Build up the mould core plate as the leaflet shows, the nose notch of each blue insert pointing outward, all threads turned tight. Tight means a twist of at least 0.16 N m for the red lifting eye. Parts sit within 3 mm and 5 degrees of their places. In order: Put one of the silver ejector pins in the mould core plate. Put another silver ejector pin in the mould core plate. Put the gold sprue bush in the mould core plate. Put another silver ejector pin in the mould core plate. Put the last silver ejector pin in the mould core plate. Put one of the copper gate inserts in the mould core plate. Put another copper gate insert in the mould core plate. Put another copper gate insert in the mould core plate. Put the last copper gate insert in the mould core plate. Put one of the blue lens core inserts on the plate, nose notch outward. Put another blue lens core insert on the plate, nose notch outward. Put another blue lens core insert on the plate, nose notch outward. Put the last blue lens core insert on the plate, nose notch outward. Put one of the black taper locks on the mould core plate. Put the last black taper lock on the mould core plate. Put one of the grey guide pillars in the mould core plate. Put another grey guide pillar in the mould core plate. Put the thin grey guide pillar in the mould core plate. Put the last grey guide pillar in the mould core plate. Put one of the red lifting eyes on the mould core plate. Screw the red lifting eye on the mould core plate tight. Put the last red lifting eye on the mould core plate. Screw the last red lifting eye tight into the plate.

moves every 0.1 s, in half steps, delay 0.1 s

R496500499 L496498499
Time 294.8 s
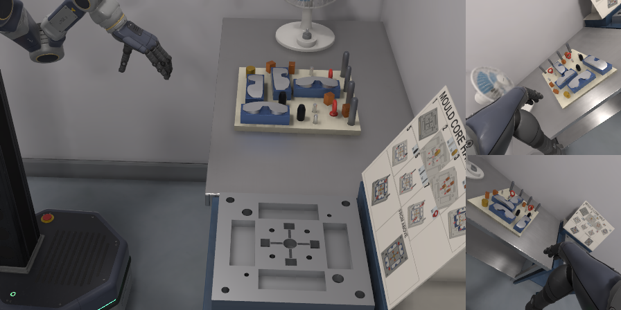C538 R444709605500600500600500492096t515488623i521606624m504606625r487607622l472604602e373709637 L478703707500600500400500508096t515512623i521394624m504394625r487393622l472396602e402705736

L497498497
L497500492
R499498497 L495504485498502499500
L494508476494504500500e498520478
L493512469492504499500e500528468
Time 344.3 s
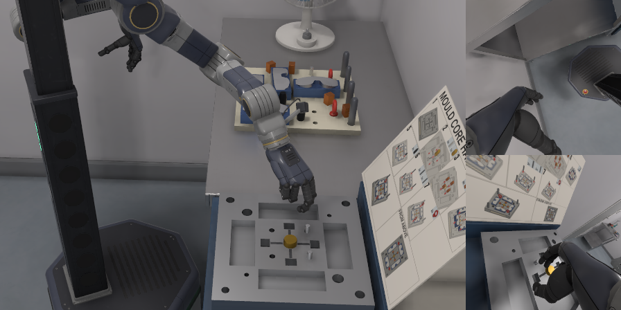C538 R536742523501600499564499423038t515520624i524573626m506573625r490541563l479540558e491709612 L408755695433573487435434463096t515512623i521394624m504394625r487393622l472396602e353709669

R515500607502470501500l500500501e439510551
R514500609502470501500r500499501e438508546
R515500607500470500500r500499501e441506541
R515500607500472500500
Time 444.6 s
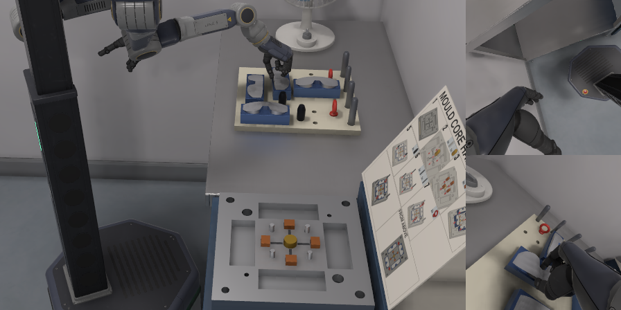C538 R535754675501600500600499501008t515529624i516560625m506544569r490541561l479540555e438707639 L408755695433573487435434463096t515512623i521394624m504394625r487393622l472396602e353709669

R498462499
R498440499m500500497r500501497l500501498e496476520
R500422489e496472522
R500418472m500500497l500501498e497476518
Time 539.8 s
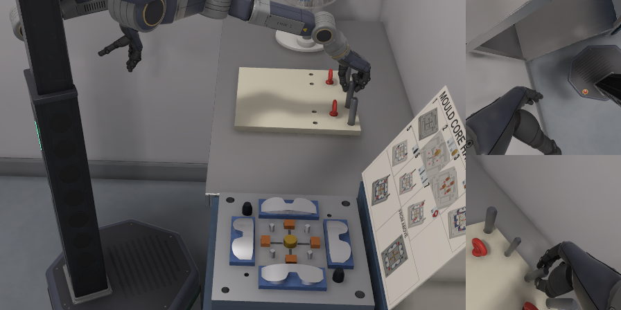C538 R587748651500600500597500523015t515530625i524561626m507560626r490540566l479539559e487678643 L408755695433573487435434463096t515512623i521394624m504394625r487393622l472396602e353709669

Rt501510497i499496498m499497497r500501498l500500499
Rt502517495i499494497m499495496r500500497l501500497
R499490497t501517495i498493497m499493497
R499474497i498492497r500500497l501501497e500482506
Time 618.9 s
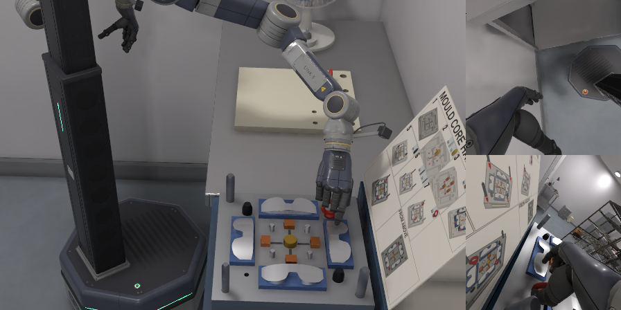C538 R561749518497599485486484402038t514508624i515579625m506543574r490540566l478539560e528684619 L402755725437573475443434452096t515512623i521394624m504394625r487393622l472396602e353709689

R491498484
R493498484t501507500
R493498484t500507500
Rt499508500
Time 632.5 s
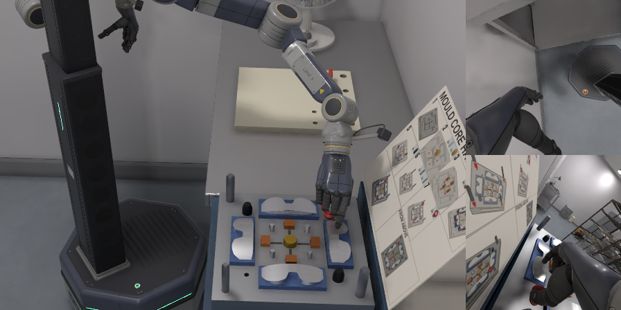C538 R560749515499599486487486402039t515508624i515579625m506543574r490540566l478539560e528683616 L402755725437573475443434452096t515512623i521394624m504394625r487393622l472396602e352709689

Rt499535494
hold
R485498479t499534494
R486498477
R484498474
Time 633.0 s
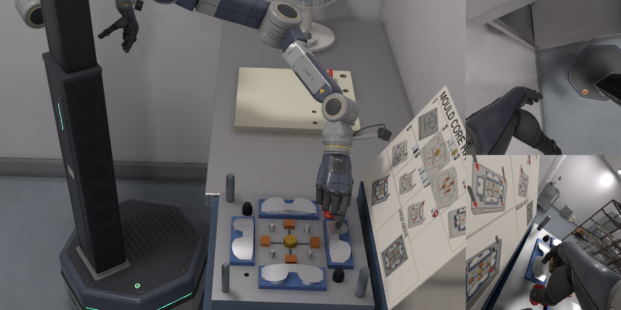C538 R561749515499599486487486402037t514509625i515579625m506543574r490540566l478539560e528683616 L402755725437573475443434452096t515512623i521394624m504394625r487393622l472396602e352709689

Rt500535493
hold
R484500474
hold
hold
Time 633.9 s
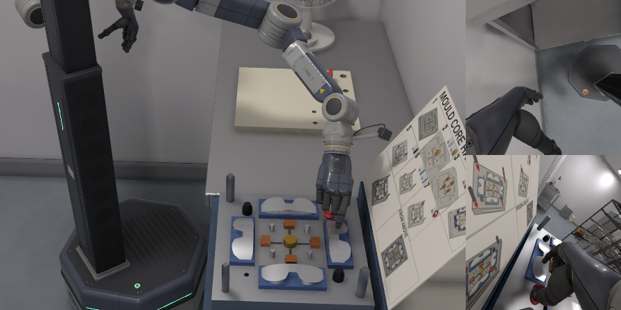C538 R561749516499599486487486402035t514512624i515581625m506543574r490540566l478539560e528683616 L402755725437573475443434452096t515512623i521394624m504394625r487393622l472396602e352709689

R500492515
R499476508
R498458499t502517496e509476510
R495436496t502512497e513462512
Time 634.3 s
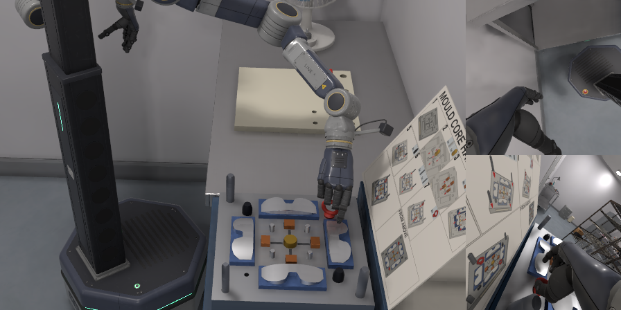C538 R562747519499599485487485402021t514527622i515582625m506543574r490540566l478539560e528683620 L403755725437573475443434452096t515512623i521394624m504394625r487393622l472396602e352709689

R492426503500496500500t500505499e515454521
R499424534500480500500t500483504e513448553
R504430564497466501500t500477504e509438579
R507456589497454501500t500479503e502422591
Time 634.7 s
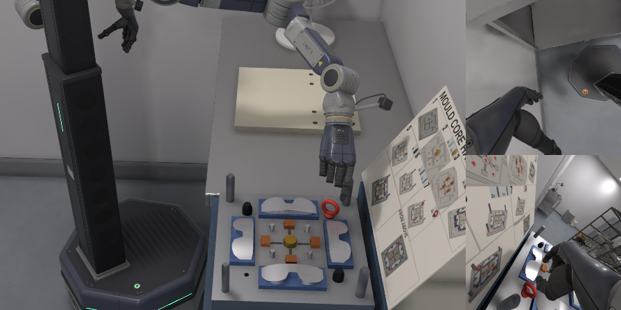C538 R562731523500599484497484401020t515528623i515582625m506543574r490540566l478539560e531673627 L402755724437573475443434452096t515512623i521394624m504394625r487393622l472396602e353709689

R505482599497446501500e496408580
R503494590497450501500e490414556 Le500498500
R501500578499456502500t500498500e487446544
R501504574499458502500e482492555
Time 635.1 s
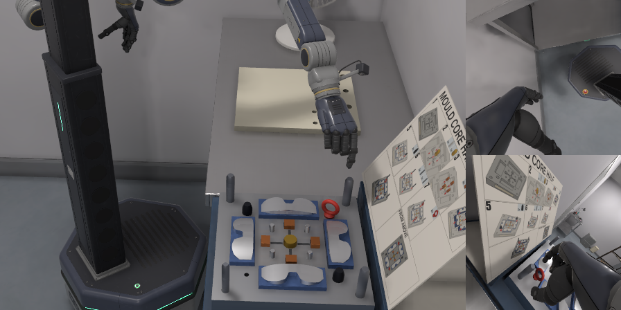C538 R564727544507598483533482407036t515512624i515582625m506543574r490540566l478539560e531655644 L402755725437573475443434452096t515512623i521394624m504394625r487393622l472396602e353710689

R502510581499454504500e472542569 Le498492499
R507506589497448501500e463566576
R508508598497444501500e456572573
R509506601497442501500e452568560
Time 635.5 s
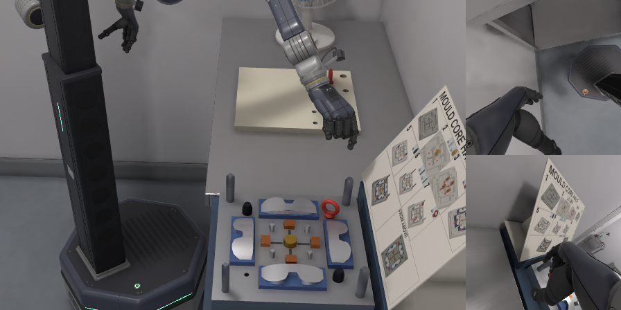C538 R565729563510598485564482425036t515512624i515582625m506543574r490540566l478539560e524661658 L402755725437573475443434452096t515512623i521394624m504394625r487393622l472396602e353709689

R509506601499442502500e452560550
R507508600499442502500e454550540
R507512600499442502500e459538533
R508512603499442504500e461532527
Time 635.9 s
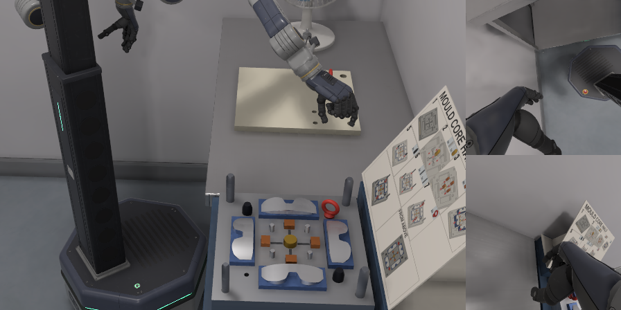C538 R567731586515598488590481461036t515512624i515582625m506543574r490540566l478539560e513674670 L402755725437573475443434452096t515512623i521394624m504394625r487393622l472396602e353709689

R508512603500442504500e465528523
R508510603500442504500e469522518
R509510601500442504500e474518516
R507512600498442506500e478514511
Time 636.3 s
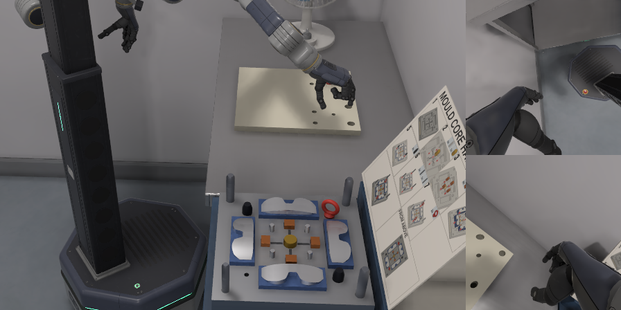C538 R569734609516598493599484504036t515512624i515582625m506543574r490540566l478539560e505680676 L402755725437573475443434452096t515512623i521394624m504394625r487393622l472396602e353709689

R507512600498442506500e478512511
R509510601500442506500e482514508
R509510601500444506500e488510504
R509510601500444506500e492506503
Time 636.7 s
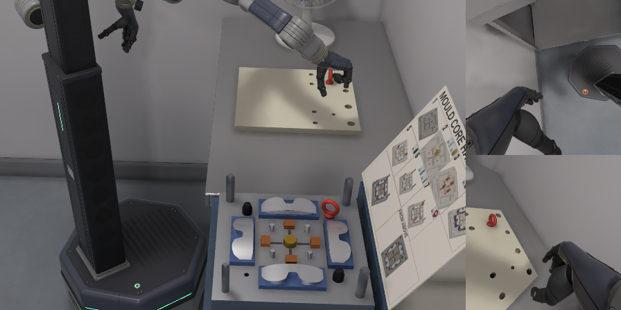C538 R571736632514599498588489547036t515512624i515582625m506543574r490540566l478539560e500684679 L402755725437573475443434452096t515512623i521394624m504394625r487393622l472396602e353709689

R509510601500444506500e496506500
R509510601500444506500e498504499
R509512601498444506500e503502497
R510514599498444506500e509500493
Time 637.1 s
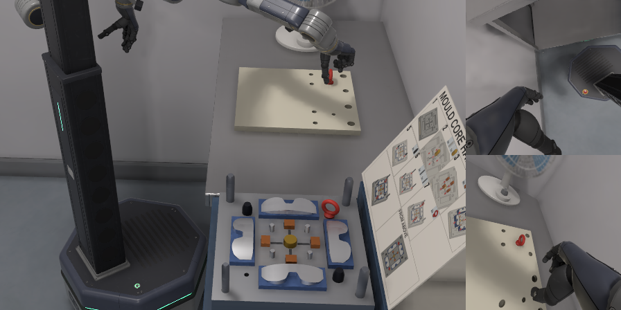C538 R573739655509600501560494580036t515512624i515582625m506543574r490540566l478539560e498685679 L402755725437573475443434452096t515512623i521394624m504394625r487393622l472396602e353709689

R510516599500444506500e516500487
R509520596500446506500e521498485
R506530582498454506500e525500482
R506534565500464504500
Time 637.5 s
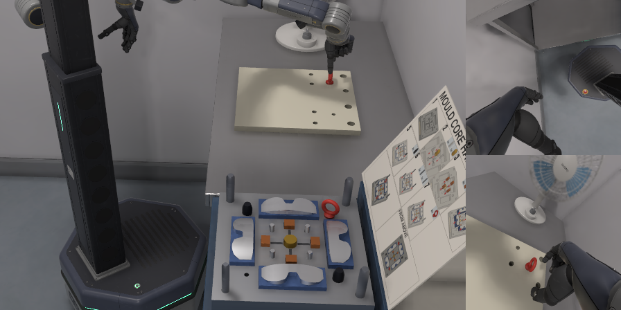C538 R575744677503600502522498598036t515512624i515582625m506543574r490540566l478539560e501685677 L402755725437573475443434452096t515512623i521394624m504394625r487393622l472396602e353709689

R503532542501476503500
R500528522500488500500
R500518506500496500500
hold
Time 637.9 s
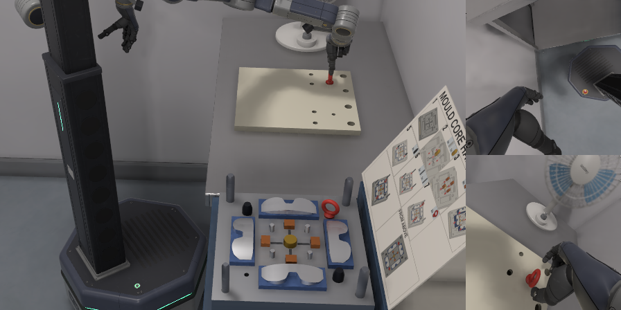C538 R576751685500600501506499600036t515512624i515582625m506543574r490540566l478539560e505686673 L402755725437573475443434452096t515512623i521394624m504394625r487393622l472396602e352709689

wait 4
R500498500
hold
R501498498
hold
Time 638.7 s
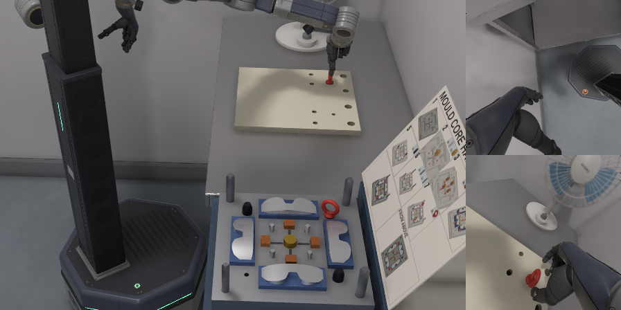C538 R576751685500600501506499600036t515512624i515582625m506543574r490540566l478539560e505686672 L402755725437573475443434452096t515512623i521394624m504394625r487393622l472396602e352709689

hold
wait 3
R499506497
R500512496497498501500
R499520497
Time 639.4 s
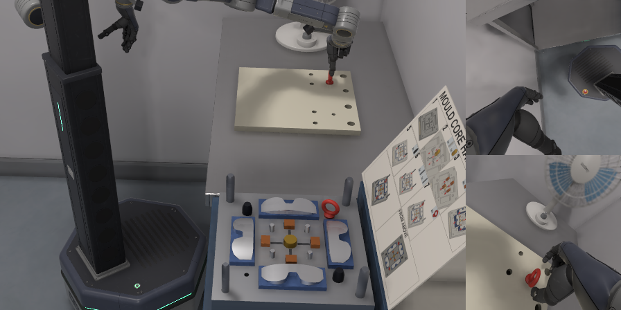C538 R576752685500600501506499600036t515512624i515582625m506543574r490540566l478539560e506687672 L402755725437573475443434452096t515512623i521394624m504394625r487393622l472396602e352709689

R498526499
R498524499
R496518499
R499510497
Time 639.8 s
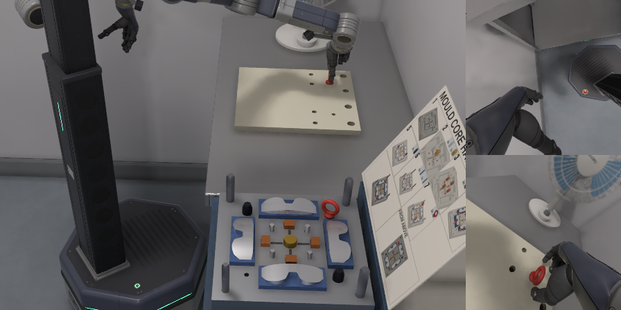C538 R576757685500600500505500600036t515512624i515582625m506543574r490540566l478539560e506689670 L402755725437573475443434452096t515512623i521394624m504394625r487393622l472396602e352709689

hold
R498498499
hold
hold
hold
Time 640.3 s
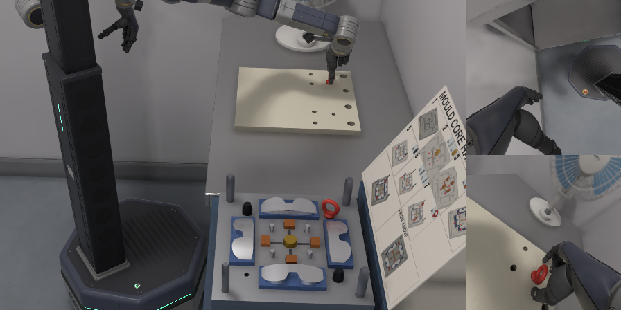C538 R576758685500600500505500600036t515512624i515582625m506543574r490540566l478539560e506689669 L402755725437573475443434452096t515512623i521394624m504394625r487393622l472396602e352709689

Rt500505500i500495500
hold
Rt500505500i500495500
Rt500504500i500495500
Rt500504500i500495500
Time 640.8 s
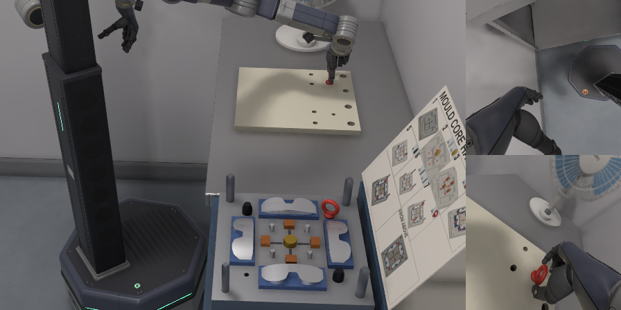C538 R576758685500600500505500600029t515516624i515577625m506543574r490540566l478539560e506689669 L402755725437573475443434452096t515512623i521394624m504394625r487393622l472396602e352709689

Rt500499500i500495500
Rt500501500i500499500
Rt501508499i501492499m500500499r500500499l501501499
Rt501517497i501486497m500500497r500500497l501500497
Rt502521496i502481496
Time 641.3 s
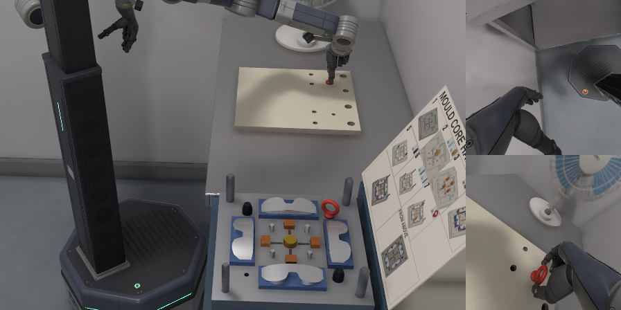C538 R576758685500600500505500600026t515518624i515573625m506543573r490540565l479539559e506689669 L402755725437573475443434452096t515512623i521394624m504394625r487393622l472396602e352709689

R498494499m500500497r500500497l501500497
R498488499t501521496i502480495m500500497r500500497l501501497
R498480499m500500497
R498476499m500500497r500500497l500500498
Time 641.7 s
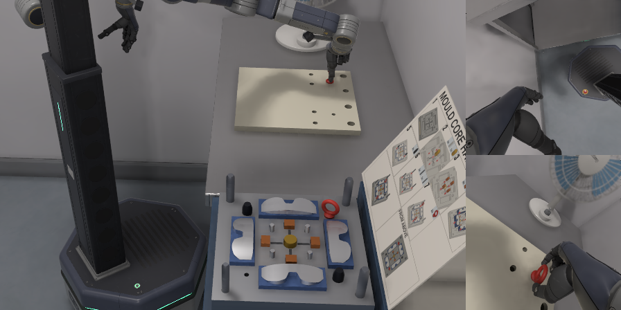C538 R576757685500600500505500600024t515519624i515573625m506543569r490540561l479540555e506689670 L402755725437573475443434452096t515512623i521394624m504394625r487393622l472396602e352709689

R498476495i503480495m500500497r500500497l500500498
R497478486e502488505
R495482470500498500500t501521495m500500497r500501498l500501498e506492500
R494486450500496500500e510500491
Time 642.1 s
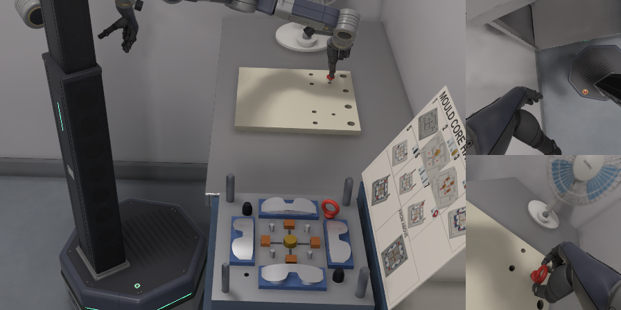C538 R576752683500600500505500600024t515519624i515573625m506543566r490540558l479540553e506687671 L402755725437573475443434452096t515512623i521394624m504394625r487393622l472396602e352709689

R492488428500496500500e513504484
R489486414500494500500m500501498r499501499l500501499e518504477
R487486409500494500500e522506472
R490486408500494500500e526504467
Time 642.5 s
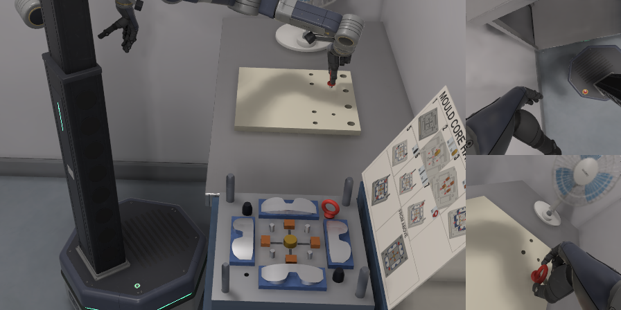C538 R575749667501600500501500600024t515519624i515573625m506544563r490541557l478541552e508688668 L402755725437573475443434452096t515512623i521394624m504394625r487393622l472396602e352709689

R490488416499494502500r500501499l500501499e526502467
R491490432499496502500
R493492454500496500500
R496494479500498500500
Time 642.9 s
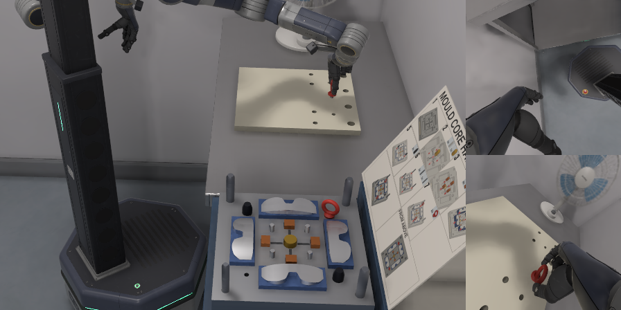C538 R573747650500600500498500600024t515519624i515573625m506544563r490542556l478542551e513689662 L402755725437573475443434452096t515512623i521394624m504394625r487393622l472396602e353709689

hold
hold
hold
hold
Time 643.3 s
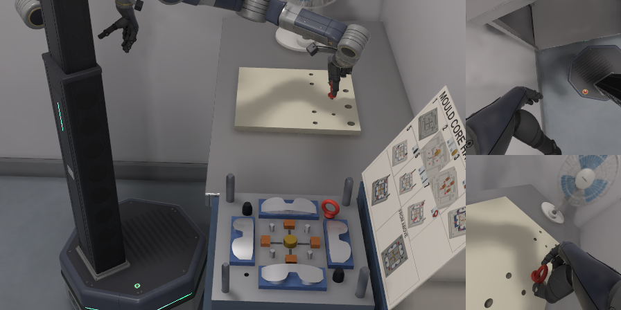C538 R573747648500600500497500600024t515519624i515573625m506544563r490542556l478542551e514689661 L402755725437573475443434452096t515512623i521394624m504394625r487393622l472396602e353709689

B499499496
B497494485
B494487470
B491481456
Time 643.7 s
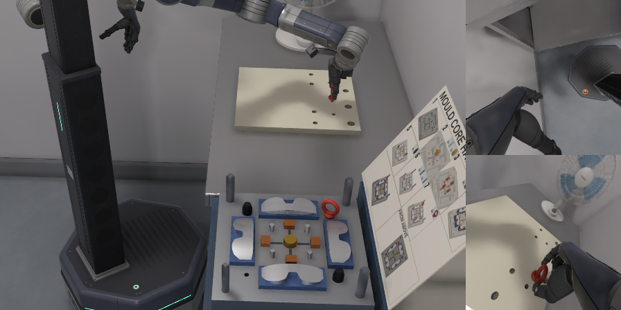C538 R573747642500600500500500600024t515519624i515573625m506544563r490542556l478542551e514689657 L404755724436573477441434454096t515512623i521394624m504394625r487393622l472396602e353709689

B489477445
B487474436
B486472432
B486472432
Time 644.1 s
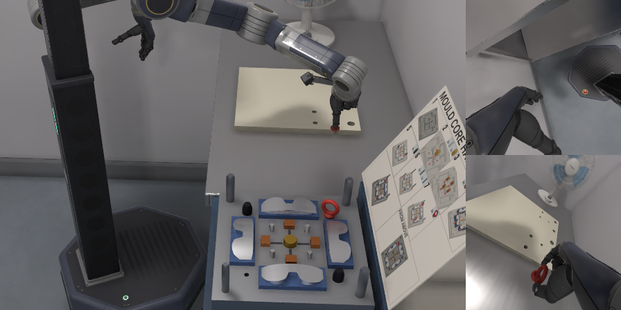C538 R569747601500600500518500598024t515519624i515573625m506544563r490542556l478542551e514689630 L418755712433573489434434465096t515512623i521394624m504394625r487393622l472396602e360709687

R497498503 B486473435
B488476442
B490481454
B493487467
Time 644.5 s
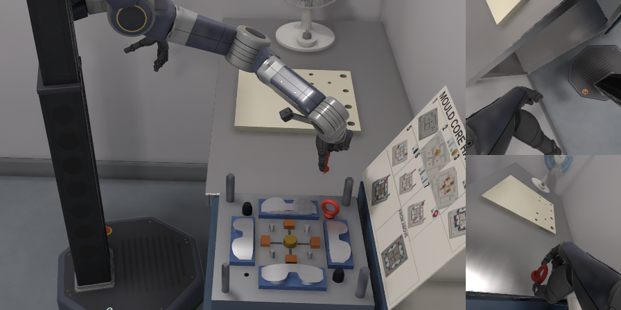C538 R557747560500600501536499593024t515519624i515573625m506544563r490542556l478542551e508689597 L429755697432573502428434478096t515512623i521394624m504394625r487393622l472396602e369709684

B497493482
hold
hold
hold
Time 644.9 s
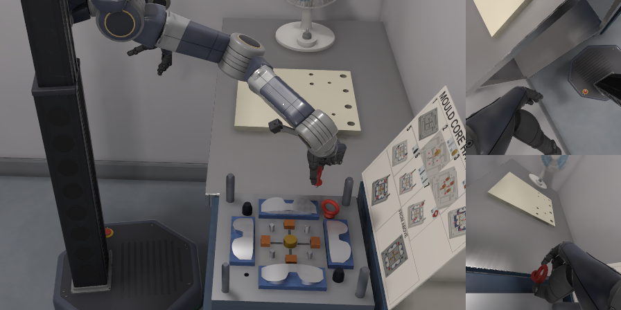C538 R553747551500600501541499591024t515519624i515573625m506544563r490542556l478542551e505689587 L432755694432573505427434481096t515512623i521394624m504394625r487393622l472396602e372709683

hold
hold
hold
hold
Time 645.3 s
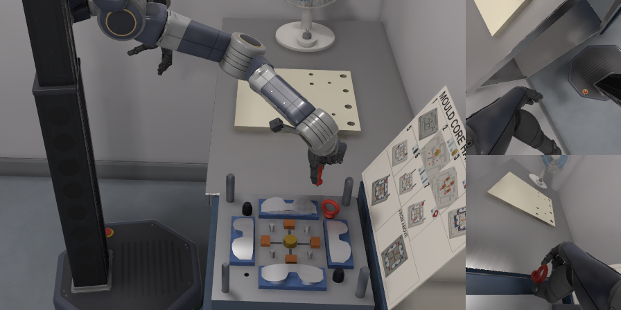C538 R553747551500600500541500591024t515519624i515573625m506544563r490542556l478542551e505689587 L432755694432573505427434481096t515512623i521394624m504394625r487393622l472396602e372709683

hold
R494484493500502500500
R487470484500504500500
R477460467500508500500
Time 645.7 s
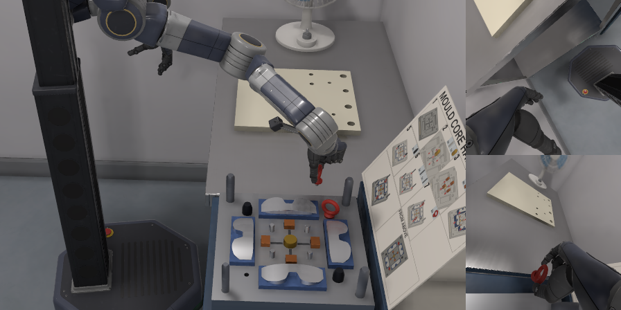C538 R552745550500600500541500591024t515519624i515573625m506544563r490542556l478542551e505688587 L432755694432573505427434481096t515512623i521394624m504394625r487393622l472396602e372709683

R467454452500512500500
R460448439500518500500
R454450428500520500500e511480461
R447466418500522500500e509484450
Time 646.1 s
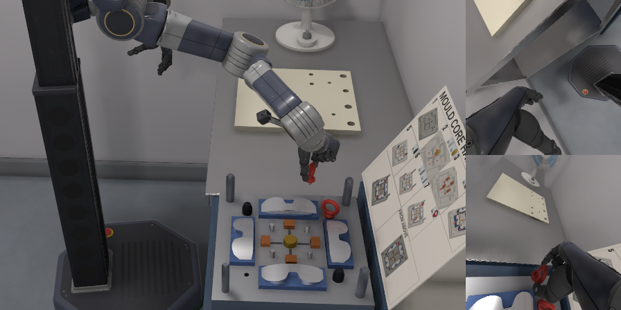C538 R545735538500600500551500586024t515519624i515573625m506544563r490542556l478542551e507686583 L432755694432573505427434481096t515512623i521394624m504394625r487393622l472396602e372709683

R444484413500524500500e502496441
R442494408499524502500e496502434
R442498408499524502500e494496429
R441500410500524500500e490494427
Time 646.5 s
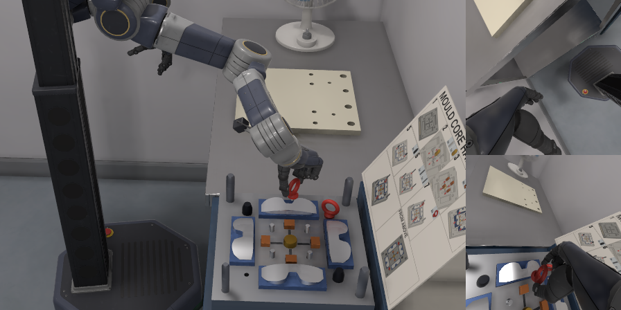C538 R533732518500600500566500575024t515519624i515573625m506544563r490542556l478542551e508684571 L432755694432573505427434481096t515512623i521394624m504394625r487393622l472396602e372709683

R441500412500524500500e486496428
R441502412500524500500e480496425
R443506410500524500500e476494426
R443510410498524499500e472494426
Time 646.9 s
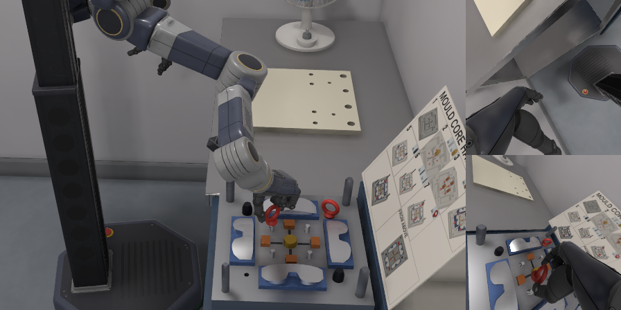C538 R520733497500600501579499561024t515519624i515573625m506544563r490542556l478542551e504683554 L432755694432573505427434481096t515512623i521394624m504394625r487393622l472396602e372709683

R446516416498522499500
R456526433497518501500
R469536455499514502500
R483538478
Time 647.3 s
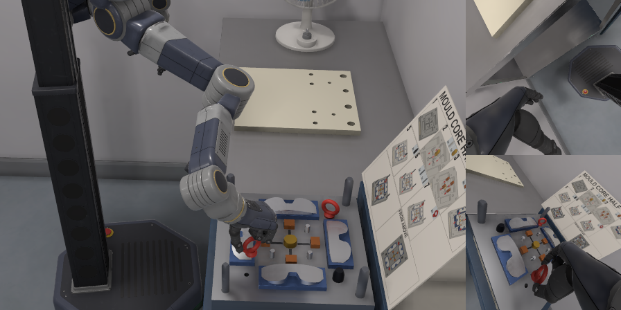C538 R510738480499600501587500548024t515519624i515573625m506544563r490542556l478542551e497683539 L432755693432573505427434481096t515512623i521394624m504394625r487393622l472396602e372709683

R493532495
R499518504498500499500
hold
hold
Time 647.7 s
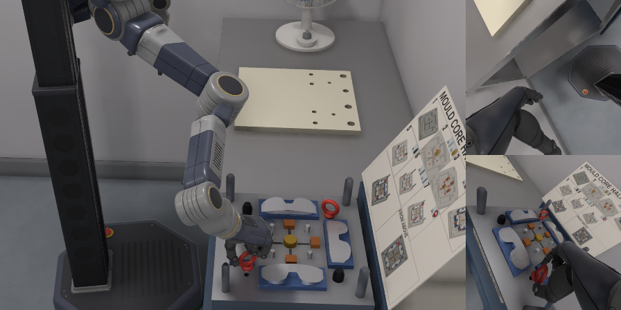C538 R509744478500600501588500547024t515519624i515573625m506544563r490542556l478542551e494686536 L432755694432573505427434481096t515512623i521394624m504394625r487393622l472396602e372709683

hold
hold
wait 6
R497500503
R497502503497500501500
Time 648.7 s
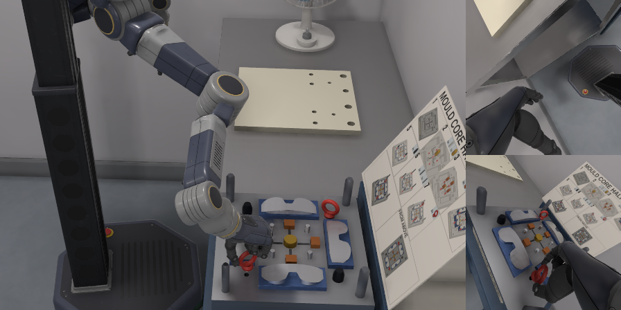C538 R509744478500600500588500547024t515519624i515573625m506544563r490542556l478542551e494686536 L432755693432573505427434481096t515512623i521394624m504394625r487393622l472396602e372709683

R497504503
R497506501497500501500
R497506501
R499506504
